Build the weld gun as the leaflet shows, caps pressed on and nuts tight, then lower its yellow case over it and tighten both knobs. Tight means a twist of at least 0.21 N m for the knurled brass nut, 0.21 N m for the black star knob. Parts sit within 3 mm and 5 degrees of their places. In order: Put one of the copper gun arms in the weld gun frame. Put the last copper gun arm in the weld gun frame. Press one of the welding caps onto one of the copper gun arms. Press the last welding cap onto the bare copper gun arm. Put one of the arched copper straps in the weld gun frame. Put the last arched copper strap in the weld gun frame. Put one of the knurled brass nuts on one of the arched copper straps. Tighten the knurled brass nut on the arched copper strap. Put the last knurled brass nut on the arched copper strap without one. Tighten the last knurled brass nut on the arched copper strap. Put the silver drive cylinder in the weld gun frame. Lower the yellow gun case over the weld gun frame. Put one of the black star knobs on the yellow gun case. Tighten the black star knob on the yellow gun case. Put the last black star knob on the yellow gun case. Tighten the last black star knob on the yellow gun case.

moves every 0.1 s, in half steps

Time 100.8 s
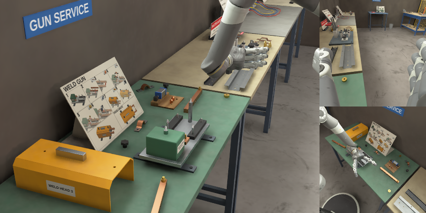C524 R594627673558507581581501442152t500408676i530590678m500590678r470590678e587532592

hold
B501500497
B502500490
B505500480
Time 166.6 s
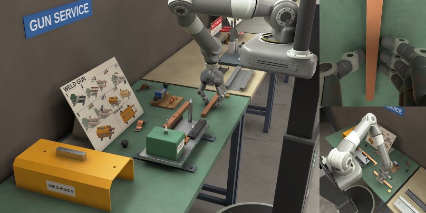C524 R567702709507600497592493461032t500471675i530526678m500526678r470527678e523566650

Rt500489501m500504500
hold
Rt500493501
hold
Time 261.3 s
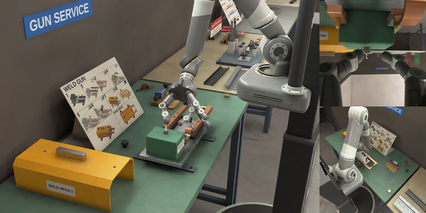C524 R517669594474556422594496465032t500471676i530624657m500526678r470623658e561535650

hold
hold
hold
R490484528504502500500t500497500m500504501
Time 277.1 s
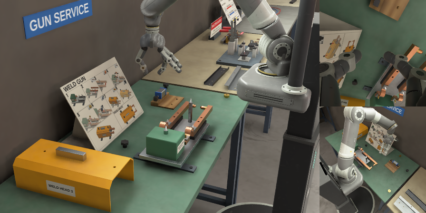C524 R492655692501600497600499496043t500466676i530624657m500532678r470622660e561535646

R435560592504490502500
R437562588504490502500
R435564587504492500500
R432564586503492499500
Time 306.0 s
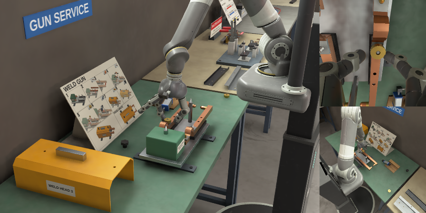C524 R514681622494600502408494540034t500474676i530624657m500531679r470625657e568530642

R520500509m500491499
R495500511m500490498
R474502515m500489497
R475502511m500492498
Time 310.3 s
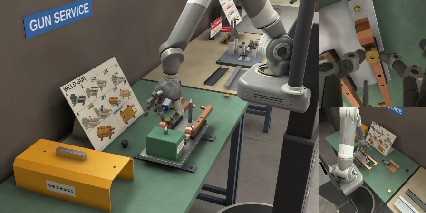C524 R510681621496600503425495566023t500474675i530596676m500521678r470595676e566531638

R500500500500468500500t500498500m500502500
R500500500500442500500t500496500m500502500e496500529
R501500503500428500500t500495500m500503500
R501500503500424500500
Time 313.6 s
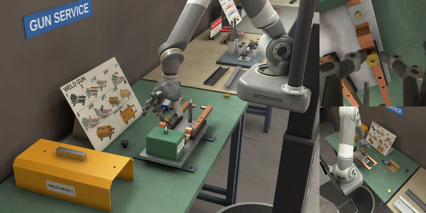C524 R509681619495600503426494567020t500477675i530601673m500521678r470596676e566531638

Rt500499500i500503499m500501500r500503499
Rt500498500m500502500
Rt500497499m500503499r500501500
Rt500497499m500503499
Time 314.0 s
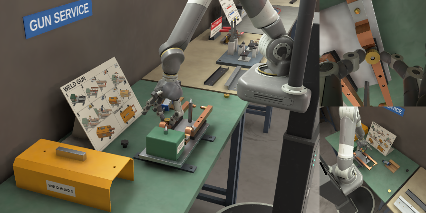C524 R510681620495600503427494568027t500473676i530604672m500524678r470598675e566531638

Rt500496500i500510493m500505500r500512493
Rt500495500i500515489r500519488
Rt500497501i500516488r500520486
Ri500511491m500501500r500514490
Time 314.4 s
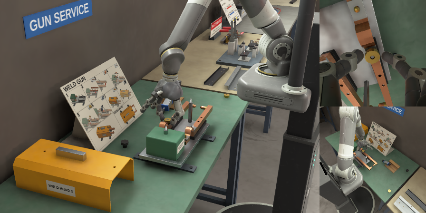C524 R510681621495600503426494568036t500469676i530617663m500528678r470614665e566531638

Ri500507494r500509492
Rr500506495
Ri500503498
R502494501t500497500m500504500r500505496
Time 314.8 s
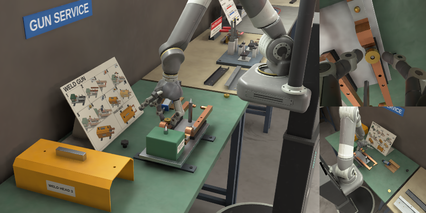C524 R510681621496600503426494567036t500469676i530624658m500529678r470621661e566531638

R507470510500506500500
R515450524500514500500m500503500r500503497
R534458557500530500500
R544482587501550498500
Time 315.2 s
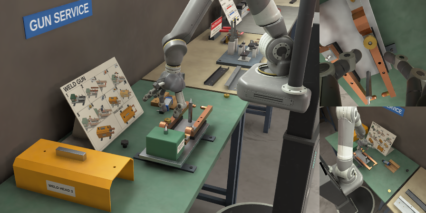C524 R514673627496600504435494576043t500466676i530625657m500532678r470624657e575526641

R514496607499560497500
R480502614498564499500
R478504619500562500500
R497506621501556498500e487508540
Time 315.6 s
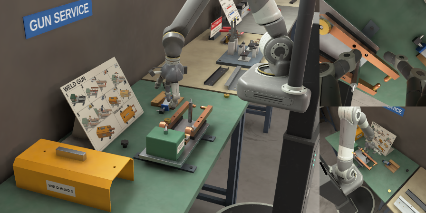C524 R514673652498600504478496597043t500466676i530625657m500532678r470625657e575525647

R517506621501552498500
R531508619500548500500
R541510614500546500500
R548510613502544501500
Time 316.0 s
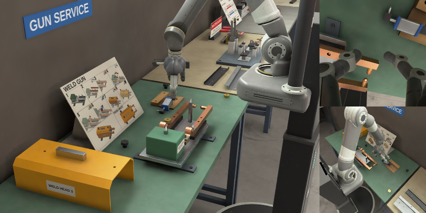C524 R519675675501600504512496599043t500466676i530625657m500532678r470625657e575526657

R556510610502544501500
R562510606500542500500
R568512602501542498500
R575514597501542498500
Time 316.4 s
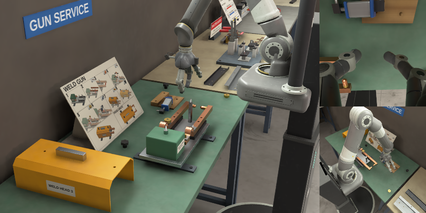C524 R534677702502600503548496588043t500466676i530625657m500532678r470625657e577527666

R580514590502542501500
R587516584502542501500
R594518579501544498500
R597518573501546498500
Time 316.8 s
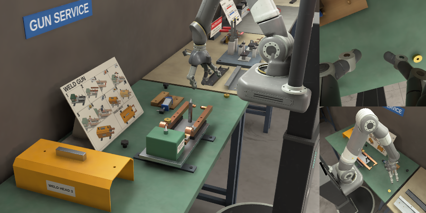C524 R551681719503600502571497570043t500466676i530625657m500532678r470625657e580529675

R601520564500546500500
R607524554500548500500
R612526530503550499500e530506542
R607526510503548499500e534504537
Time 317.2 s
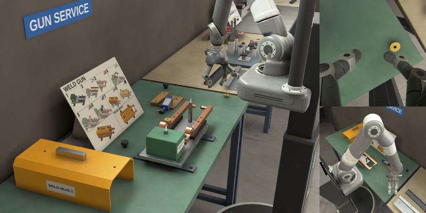C524 R577686732503600500594497535043t500466676i530625657m500532678r470625657e585531686

R582534512500540500500e520516544
R554544526500530500500
R526548525501518498500
R509542510
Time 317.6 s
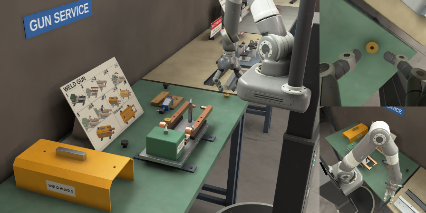C524 R590696737503600499599497512043t500466676i530625657m500532678r470625657e588536697

R501524498
hold
hold
hold
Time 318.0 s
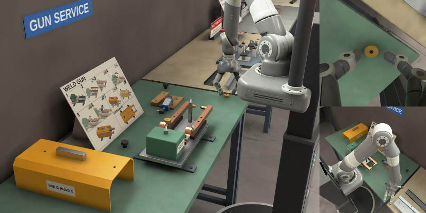C524 R590699736504600500599496512043t500466676i530625657m500532678r470625657e587538699

R498510504
R498520505
R498520504
R499514502
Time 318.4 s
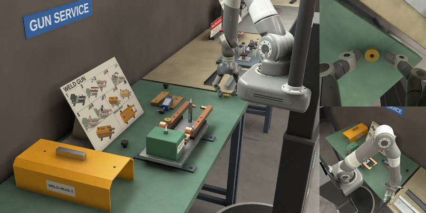C524 R590702737504600500599496512043t500466676i530625657m500532678r470625657e587540702

R501508498
hold
R501504498501500498500
hold
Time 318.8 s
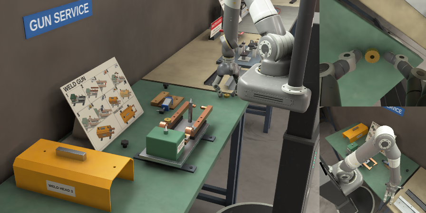C524 R590702737503600500599497512042t500466676i530625657m500532678r470625657e587541702

hold
Rt500504500m500496500
Rt500512500m500488500
hold
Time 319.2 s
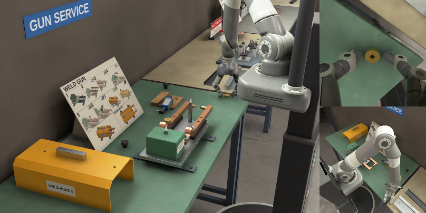C524 R590702737503600500599497512037t500468676i530625657m500528678r470625657e587541702

Rt500501500m500499500
Rt500504499i500498501m500495498r500497502
Rt500506498i500495505m500489496r500493506
Rt500509497i500493506m500486495r500493506
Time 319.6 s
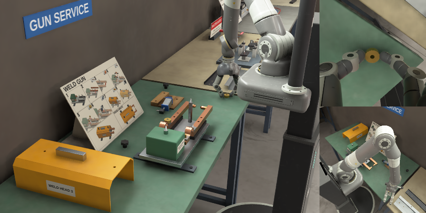C524 R590702737503600500599497512026t500473676i530622659m500522677r470622659e587541702

Rt500509497i500492506m500488496r500492506
Rt500510497i500492506r500492506
Ri500492506r500492506
Ri500492505r500492505
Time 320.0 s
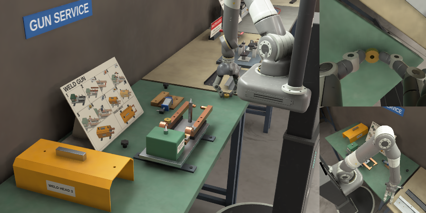C524 R590702737504600500599496512024t500474675i530614665m500521677r470614666e587541702

R500498500i500492505r500492505
R500490500i500492505r500492505
R500478500i500492505m500488496r500492505
R501470498i500492505r500492504
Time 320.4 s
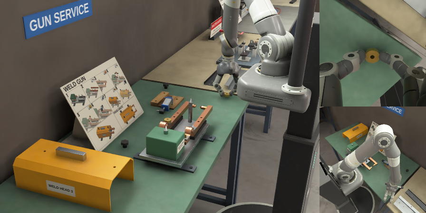C524 R590700737504600500599496512024t500475675i530604672m500522677r470603672e586539700

R500478500
R500492500
Ri500499500r500496501
hold
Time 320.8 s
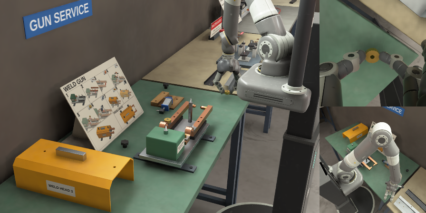C524 R590697737504600500599496512024t500475675i530598675m500522677r470597675e587537698

R501494498
R497468492500496500500i500498501
R488438484500488500500
R461418474500470500500
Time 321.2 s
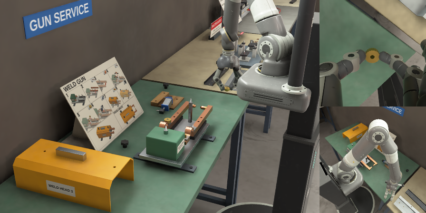C524 R589690735504600501599496516024t500475675i530597676m500522677r470594676e588532691

R434414471500454500500
R414422466498446499500
R406430461496444498500
R406438445498444499500
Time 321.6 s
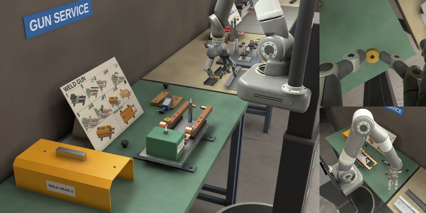C524 R572673728503600502585496552024t500475675i530596676m500522677r470594676e591523673

R410446427498446499500
R416454417498450499500
R420460410498452499500
R425466403498452499500
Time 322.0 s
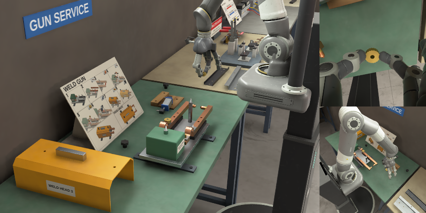C524 R552662710503600503558495581024t500475675i530596676m500522677r470594676e596519660

R432470398497454501500
R439476390497456501500
R445482386497456501500
R453486383498456499500
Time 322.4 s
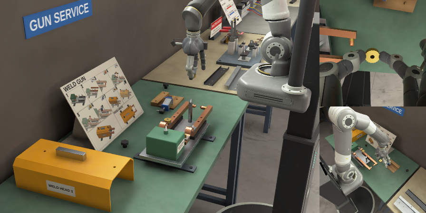C524 R538656686502600504527496596024t500475675i530596676m500522677r470594676e599517653

R461488380498456499500
R471494378497454501500
R479498375497454501500
R486502374497452501500
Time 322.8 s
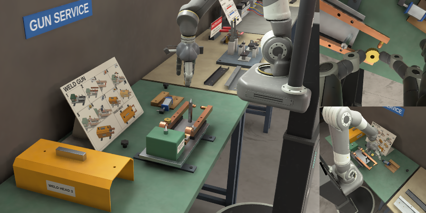C524 R531655659501600505492496600024t500475675i530596676m500522677r470594676e601517648

R495508373497448501500
R505516375498446499500
R513524377498442499500
R527534385498438499500
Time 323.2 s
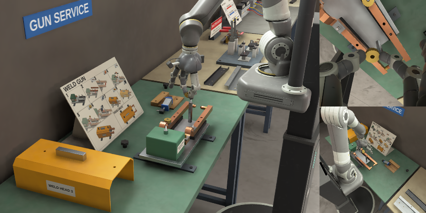C524 R532658631499600505451496587024t500475675i530596676m500522677r470594676e598517643

R536540398498438499500
R523548418496448500500
R503554438496462500500
R494554464498478499500
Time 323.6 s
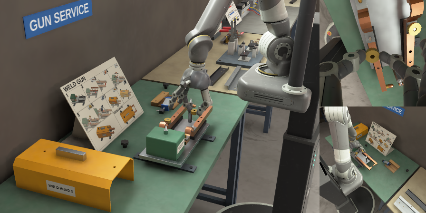C524 R536668612498600504421496561024t500475675i530596676m500522677r470594676e589520638

R496544485498492499500e450520493
R499524497497498501500e473512501
Re492504503
R499500502
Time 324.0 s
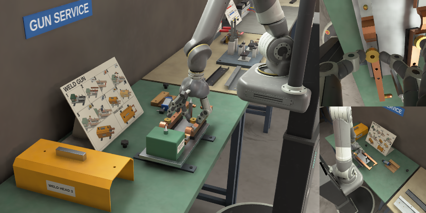C524 R536675610498600503418497558024t500475675i530596676m500522677r470594676e582523637

hold
hold
R499504502
R499510502502500501500
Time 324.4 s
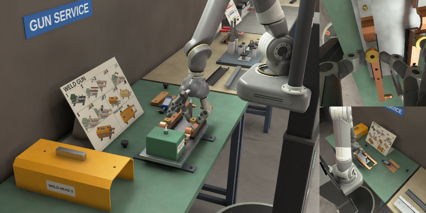C524 R536675610498600503419497558024t500475675i530596676m500522677r470594676e582523637

R497510501
R498506499
R500506500
R502506501
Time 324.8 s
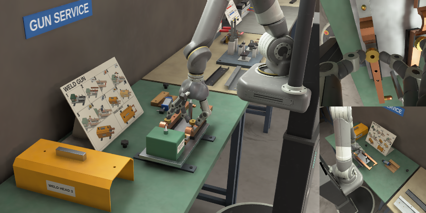C524 R535677610498600504419496558024t500475675i530596676m500522677r470594676e580524636

R502508501
R500508500
R500508500
R500506500
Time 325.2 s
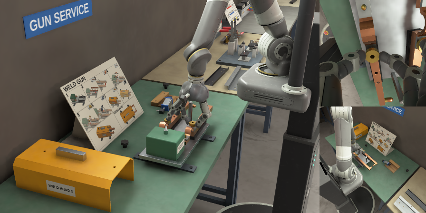C524 R535679610498600504418496558024t500475675i530596676m500522677r470594676e578524635

hold
hold
R499502502t500506498m500490497
Rt500502499m500497499
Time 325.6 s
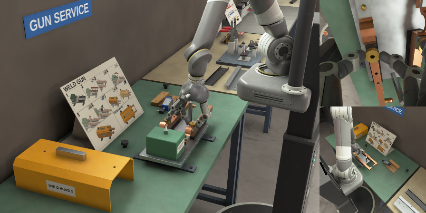C524 R535679610497600504419495558024t500475675i530596676m500522677r470594676e578524635

R501502498500496500500t500499500m500501500
R509504489501478507500t500499500
R516506479503460512500
R517502490503470508500
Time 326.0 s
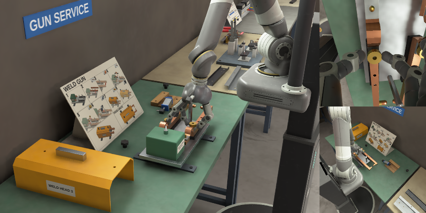C524 R537680608491600504411490544032t500473675i530596676m500529678r470594676e581524632

R514500508501488503500i500504498m500495499r500504498
R515502520m500492498
R521502522m500491497
R524500515m500489497
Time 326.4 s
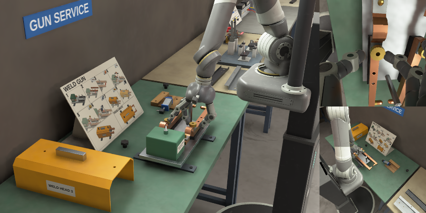C524 R539680611489599504409489539035t500473675i530600674m500531679r470597674e583523633

R517500510m500487496
R480500515m500486496
R445500520m500486496
R453500508
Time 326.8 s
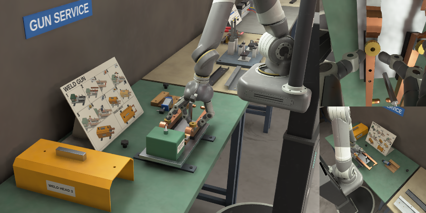C524 R535680614490599504409489539024t500472675i530600674m500519675r470598674e581523635

R483500488i500509495m500503501r500510495
R487500475t500505499m500507502
R482500470t500507499
R476500476t500509499i500503498m500504502
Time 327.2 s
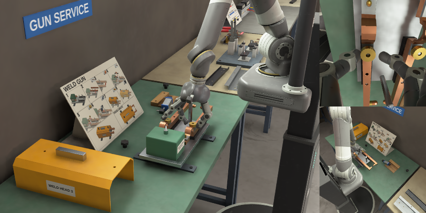C524 R534680611491599505409490539034t500466677i530608670m500523677r470606670e579524634

R479500482t500511498m500502501
R509500484t500513497
R540502489t500514497
R539500502t500511497
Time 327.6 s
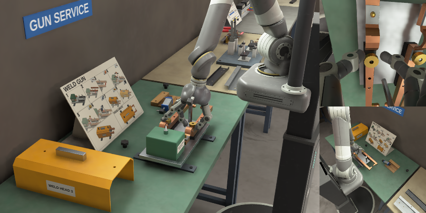C524 R534680608490599504409489539029t500473676i530609669m500525678r470607669e580524632

R521498516t500501500i500504497r500505497
R516500523t500496501
R521500522t500494501i500504497m500492498
R524500515m500491498r500502499
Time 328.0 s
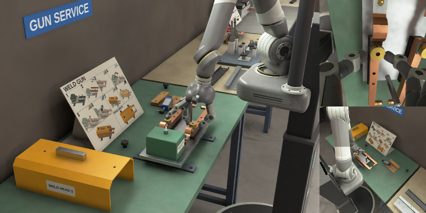C524 R539680611489599504409489539033t500475675i530613666m500532679r470612667e583523633

R517500512m500490498
R477500516m500488497
R444500519m500489497
R456502507i500502499m500496499r500502499
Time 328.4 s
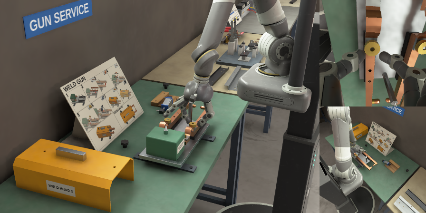C524 R535680614490599504409489539026t500472675i530613666m500521677r470613666e581523635

R483500488i500505496m500503501r500506496
R487498475t500505500m500505502r500505496
R482500470
R476502474t500508499
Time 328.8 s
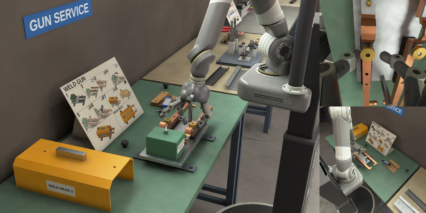C524 R534680611491599505409490539036t500465677i530618662m500524678r470617663e579524634

R480500480t500511498m500501500
R509500484t500513498
R540500489t500514497
R540500503t500511497
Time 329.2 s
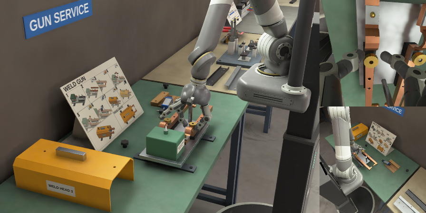C524 R536680607490599504409489539028t500474676i530618662m500525678r470618662e580524631

R521498516t500500499i500502499r500502498
R516500523t500496501
R521502522t500494501m500493498r500502499
R524500515m500492498
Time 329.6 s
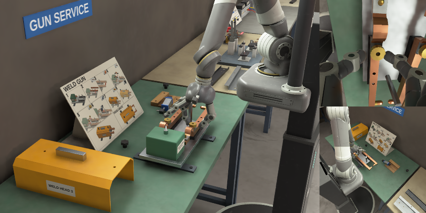C524 R539680611489599504409489539034t500474675i530621661m500532679r470620660e583523633

R523500508m500490497
Rm500489497
R507500499m500488497
Rm500487497
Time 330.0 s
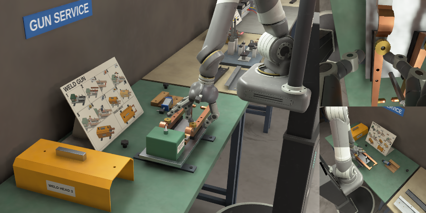C524 R542680613490599504409489540035t500472676i530620661m500531679r470620661e584522633

hold
Rm500487496
Rm500487496
Rm500487496
